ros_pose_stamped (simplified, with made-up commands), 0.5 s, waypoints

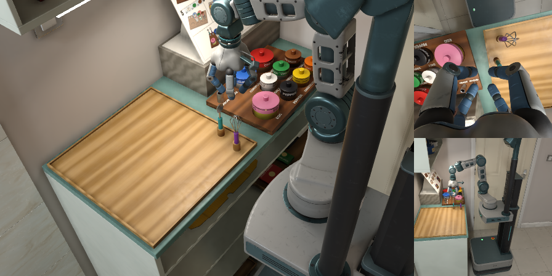R 420 -163 982, 0 0 -100, 86 51 0, 38, tips 0 -29 157, 29 0 157, 0 29 157, -28 0 157. Base. Camera -188 668 1838, 46 -53 -72, -80 -60 -7
pose: {position: {x: 0.4200, y: -0.1634, z: 0.9817}, orientation: {x: 0.497, y: 0.868, z: 0.000, w: 0.002}}
gripper: {position: 0.0382}
thumb: {thumb_x: 0.0000, thumb_y: -0.0286, thumb_z: 0.1569}
index: {index_x: 0.0287, index_y: 0.0000, index_z: 0.1573}
middle: {middle_x: 0.0000, middle_y: 0.0286, middle_z: 0.1570}
ring: {ring_x: -0.0285, ring_y: 0.0000, ring_z: 0.1572}
base: {forward: 0.0000, left: 0.0000, turn_left: 0.000}

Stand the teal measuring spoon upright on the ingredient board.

pose: {position: {x: 0.4314, y: -0.1104, z: 0.9830}, orientation: {x: 0.503, y: 0.864, z: 0.002, w: 0.000}}
gripper: {position: 0.0388}
index: {index_x: 0.0296, index_y: 0.0000, index_z: 0.1573}
middle: {middle_x: 0.0000, middle_y: 0.0289, middle_z: 0.1571}
ring: {ring_x: -0.0283, ring_y: 0.0000, ring_z: 0.1570}
base: {forward: -0.0001, left: 0.0000, turn_left: 0.000}
